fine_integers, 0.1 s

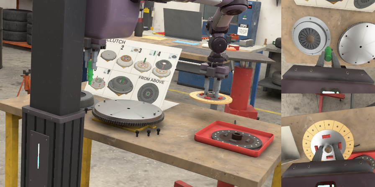R 581 -235 907, 0 -1 -100, 1 -100 1, 36. L 275 175 986, 0 0 -100, 0 -100 0, 21. Base. Camera -998 -848 1296, 83 50 -24, 54 -84 9
58127,-23503,90655,31358,86,59,3560,27540,17545,98645,31383,77,-2,2062,0,0,0

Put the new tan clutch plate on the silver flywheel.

52689,-22261,91591,31406,99,5,0,27469,17524,98676,31386,80,32,0,8,-9,-1
